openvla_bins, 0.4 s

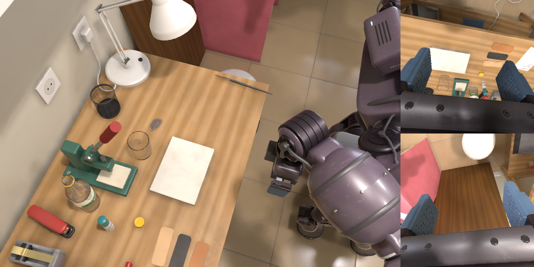R 294 -606 1129, 1 46 89, -31 84 -44, 94. L 182 82 769, -1 47 89, -31 84 -45, 94. Camera 1043, -1 -46 -89

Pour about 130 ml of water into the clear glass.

128 128 128 128 128 128 255 64 139 148 129 97 137 233
